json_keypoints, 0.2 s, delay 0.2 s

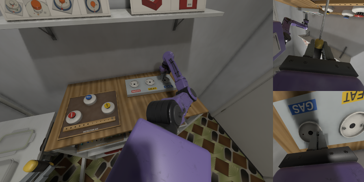R 170 -763 81, 0 0 -100, 79 62 0, 8. L 396 81 194, 0 -100 -6, 100 0 0, 28. Base. Head -62 49. Camera 86 -70 647, 30 -58 -76, -89 -46 0
{"right": {"points": [170.4, -762.8, 201.5, 159.6, -771.2, 81.5, 181.4, -754.2, 81.5]}, "left": {"points": [395.4, 200.3, 200.7, 420.2, 80.6, 193.7, 371.8, 80.4, 193.8]}, "base": [0.0, 0.0, 0.000], "head": [-1.091, 0.856]}

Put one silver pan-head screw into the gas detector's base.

{"right": {"points": [170.4, -762.6, 191.0, 162.7, -768.8, 71.0, 178.5, -756.5, 71.0]}, "left": {"points": [395.5, 200.5, 200.6, 406.0, 80.7, 193.7, 386.0, 80.6, 193.8]}}
